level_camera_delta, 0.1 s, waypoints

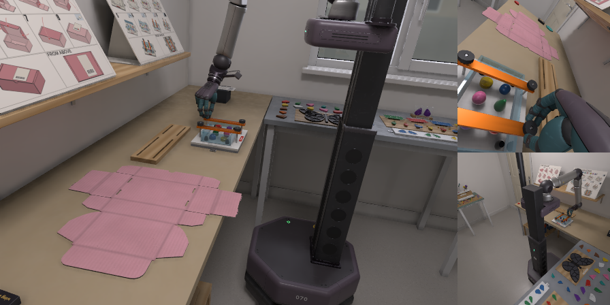R -58 429 1306, 0 100 0, -52 0 -85, 17, tips 14 30 124, 24 62 125, 6 63 125, -10 40 58, -21 40 53. Base. Camera 1294, 3 42 91, 100 -7 0

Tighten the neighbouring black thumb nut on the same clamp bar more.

R500499500500567500486t507536484i497483493m500482491r499501498l500501499 B500499500
